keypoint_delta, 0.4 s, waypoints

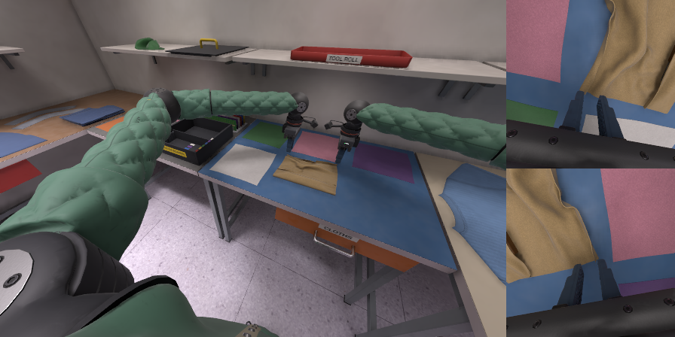R 378 461 595, -2 100 -4, 44 4 90, 23. L 174 458 677, -2 100 -4, -44 -5 -90, 21. Base. Camera 1272, 0 66 75, 100 0 0

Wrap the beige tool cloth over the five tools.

R500515502505503510505499510 L502515501502502506506498514 B500500500
